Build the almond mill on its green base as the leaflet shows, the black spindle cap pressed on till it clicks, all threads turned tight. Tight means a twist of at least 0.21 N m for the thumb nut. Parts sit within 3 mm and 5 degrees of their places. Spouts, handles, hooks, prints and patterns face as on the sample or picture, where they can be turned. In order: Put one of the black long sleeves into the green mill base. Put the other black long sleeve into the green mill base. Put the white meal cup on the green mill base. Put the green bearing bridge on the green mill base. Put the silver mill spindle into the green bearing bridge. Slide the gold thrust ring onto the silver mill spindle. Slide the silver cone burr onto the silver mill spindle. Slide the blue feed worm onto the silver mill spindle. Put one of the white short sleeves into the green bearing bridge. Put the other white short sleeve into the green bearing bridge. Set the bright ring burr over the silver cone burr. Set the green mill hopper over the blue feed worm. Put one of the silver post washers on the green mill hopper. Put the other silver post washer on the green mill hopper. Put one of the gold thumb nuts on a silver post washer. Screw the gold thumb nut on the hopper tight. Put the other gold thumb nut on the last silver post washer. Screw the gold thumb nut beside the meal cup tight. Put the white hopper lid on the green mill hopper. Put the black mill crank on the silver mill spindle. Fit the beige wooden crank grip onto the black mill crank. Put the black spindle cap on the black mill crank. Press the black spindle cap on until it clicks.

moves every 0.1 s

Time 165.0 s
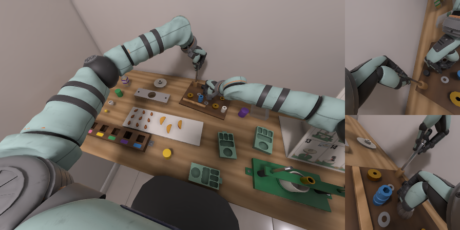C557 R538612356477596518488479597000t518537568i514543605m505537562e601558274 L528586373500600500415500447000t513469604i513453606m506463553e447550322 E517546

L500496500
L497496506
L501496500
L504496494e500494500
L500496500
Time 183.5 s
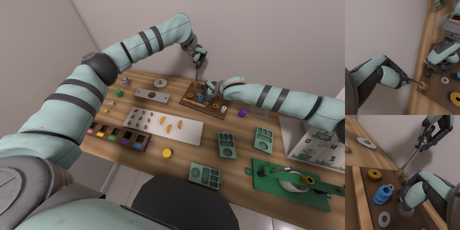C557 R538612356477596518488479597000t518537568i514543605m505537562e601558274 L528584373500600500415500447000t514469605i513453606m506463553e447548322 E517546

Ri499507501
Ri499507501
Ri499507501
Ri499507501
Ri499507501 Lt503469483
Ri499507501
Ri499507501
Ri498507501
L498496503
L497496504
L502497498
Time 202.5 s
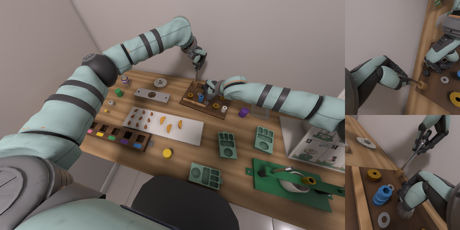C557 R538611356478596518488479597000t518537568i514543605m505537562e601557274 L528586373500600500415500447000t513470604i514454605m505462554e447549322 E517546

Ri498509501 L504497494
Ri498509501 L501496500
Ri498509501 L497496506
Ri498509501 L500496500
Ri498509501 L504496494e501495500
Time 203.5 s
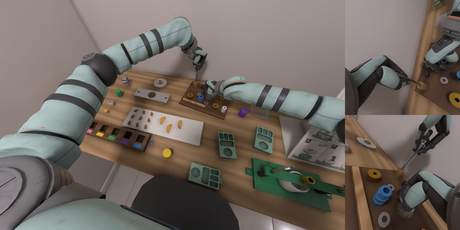C557 R538612356477596518488479597000t518537568i514543605m505537562e601558274 L529586372500600500415500447000t512470604i514454605m505462553e447548322 E517546

Ri498509501 L497496506
L500496501
Ri498509501 L504496494
Ri498509501 L500496500
L496496507
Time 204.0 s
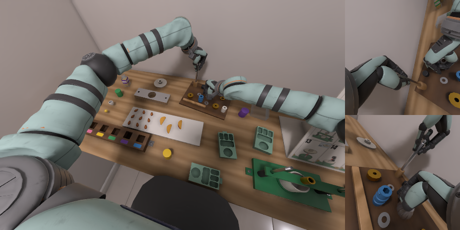C557 R538612356478596518488479597000t518537568i514542605m505537562e601558274 L529586372500600500415500447000t512470604i514454605m505462553e447548322 E517546

Ri498510501 L498496504
Ri498509501 L501497498
L501497498
hold
hold
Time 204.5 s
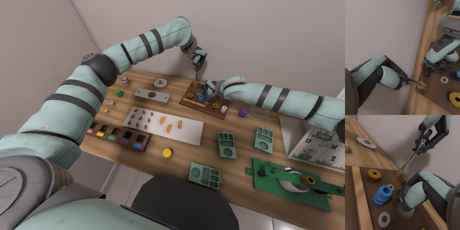C557 R538612356477596518488479597000t518537568i514543605m505537562e601558274 L528586373500600500415500447000t513470604i514454605m505462553e447548322 E517546

hold
hold
L498496503
L497496504
L501497498
L504497492
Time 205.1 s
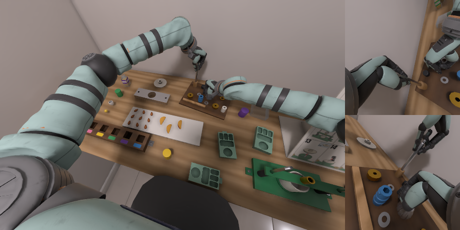C557 R538612356477596518488479597000t518537568i514543605m505537562e601558274 L528586372500600500415500447000t512470604i514454605m505462553e447548322 E517546

L500496499
L497496506
R500515498 L500496500
L504496493
L500496500
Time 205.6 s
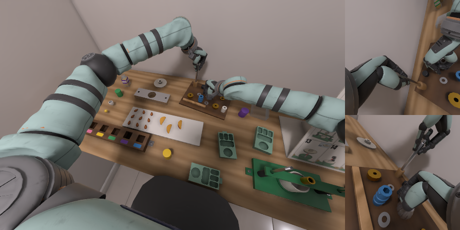C557 R538612356478596518488479597000t518537568i514543605m505537562e601558273 L529586372500600500415500447000t512470604i514454605m505462553e447548322 E517546

L497496506
L500497500
L504497494
L500496500
Ri499509501 L497496506
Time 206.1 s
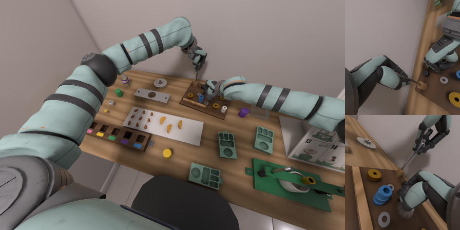C557 R538612356477596518488479597000t518537568i514543605m505537562e601558273 L528586373500600500415500447000t512470604i514454605m505462553e447548322 E517546

Ri499509501 L500496500t506469483
Ri499508501 L504496493
L500496500
Ri498509501 L497496507
Ri498509501 L501496500
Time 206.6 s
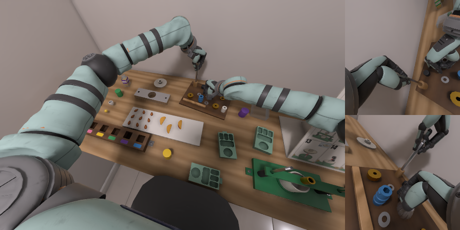C557 R538612356477596518488479597000t518537568i514543605m505537562e601558274 L528586373500600500415500447000t513470604i514454605m505462553e447548322 E517546

L504496493
Ri499508501 L500496499
Ri499508501 L497496506
Ri499508501 L501496501
L504497494
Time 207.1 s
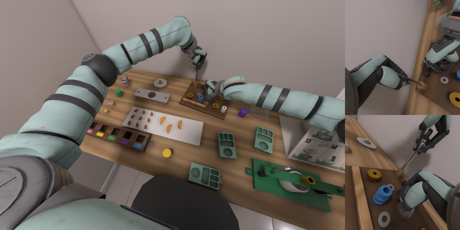C557 R538612356477596518488479597000t518537568i514543605m505537562e601558274 L529586372500600500415500447000t513470604i514454605m505462553e447548322 E517546

Ri498508501 L500496499
Ri498508501 L497496506
L501496501
L504496493
L500496499
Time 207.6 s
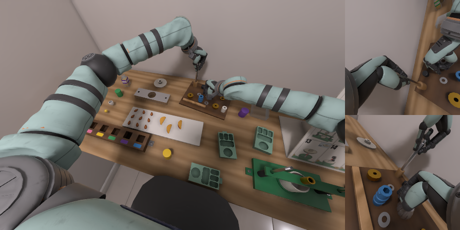C557 R538612356478596518488479597000t518537568i514543605m505537562e601558273 L529586372500600500415500447000t512469604i514453605m505462553e447548322 E517546

L497496506
L501496501
L504496493e501495500
L500496499e500495500
L497496507
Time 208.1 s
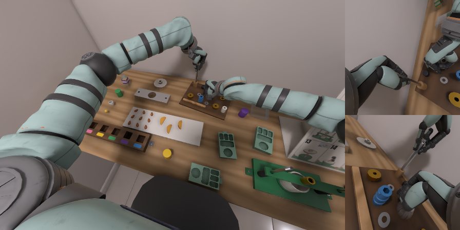C557 R538612356478596518488479597000t518537568i514543605m505537562e601558273 L528586373500600500415500447000t513469604i514453605m505462553e447547322 E517546

L500497501
Ri499508501 L504497493
Ri499508501 L500497499
Ri499508501 L497496507
Ri499508501 L501496501
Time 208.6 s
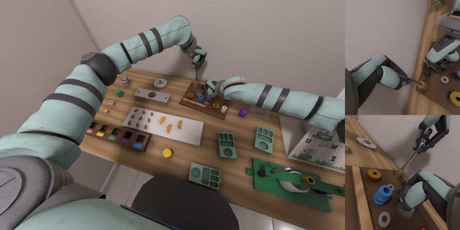C557 R538612356477596518488479597000t518537568i514543605m505537562e601558274 L528586373500600500415500447000t514469604i514453605m505462553e447548322 E517546

Ri499508501 L504497493
Ri499508501 L500496499
Ri498508501 L497496507
Ri498508501 L500496501
L504496493t504470484
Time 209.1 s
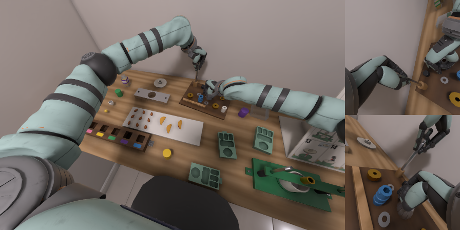C557 R538612356477596518488479597000t518537568i514543605m505537562e601558274 L528586372500600500415500447000t513469604i514453605m505462553e447548322 E517546

L500496499
Ri499508501 L497496507
Ri499508501 L501496501
Ri499508501 L504496493
Ri499507501 L500496499
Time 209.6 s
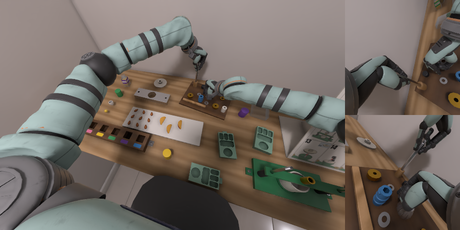C557 R538612356477596518488479597000t518537568i514543605m505537562e601558273 L529586372500600500415500447000t512469604i514453605m505462553e447548322 E517546

Ri498508501 L497496507
Ri498508501 L500496501
Ri499508501 L504496493
Ri499507501 L500496499
Ri499508501 L497496507
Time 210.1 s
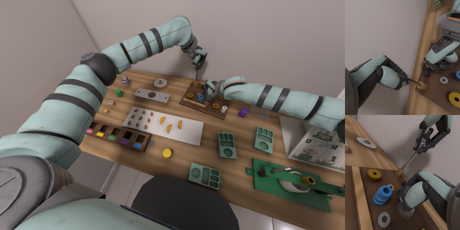C557 R538612356478596518488479597000t518537568i514543605m505537562e601558273 L528586373500600500415500447000t513469604i514453605m505462553e447548322 E517546

Ri499508501 L500496501
Ri499507501 L504496493
Ri498507501 L500496499
L497496507
L500496501
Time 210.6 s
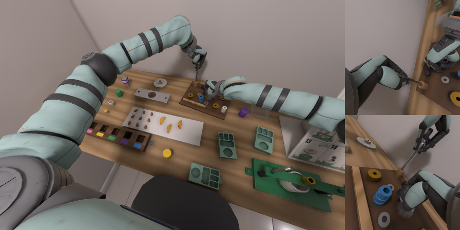C557 R538612356477596518488479597000t518537568i514543605m505537562e601558274 L528586373500600500415500447000t514469604i514453605m505462553e447548322 E517546

L504496493
L500496499
L497496506
L500496501
L504496493
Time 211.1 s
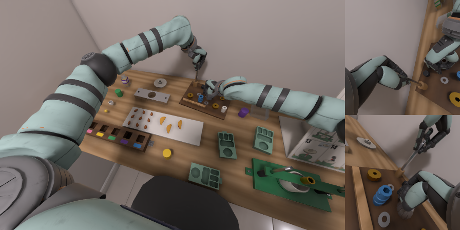C557 R538612356477596518488479597000t518537568i514543605m505537562e601558274 L528586372500600500415500447000t513469604i514453605m505462553e447548322 E517546

L500496499
L496496507
L498496504
L502496498
Ri499507501
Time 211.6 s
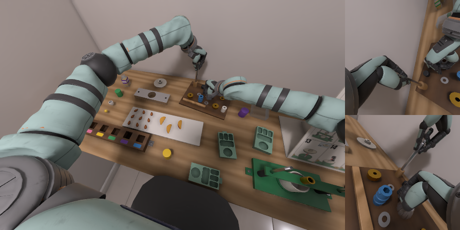C557 R538612356477596518488479597000t518537568i514543605m505537562e601558274 L528585373500600500415500447000t513469604i514453605m505462553e447548322 E517546

Ri499507501
Ri499507501
Ri499507501
Ri499507501
Ri499507501
Ri499507501
Ri499507501 Lt503470484i506528483
Ri499507501
Ri499507501 L498496503
Ri499507501 L497496504
Ri499507501 L501496497
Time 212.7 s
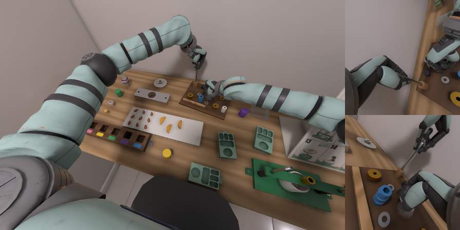C557 R538612356477596518488479597000t518537568i514543605m505537562e601558274 L528585373500600500415500447000t513469604i514453605m505462553e447548322 E517546

Ri498507501 L504496492
Ri498507501 L500496499
L497496506
Ri499507501 L499500503t504475486i505523485
Ri499505500 L502502498
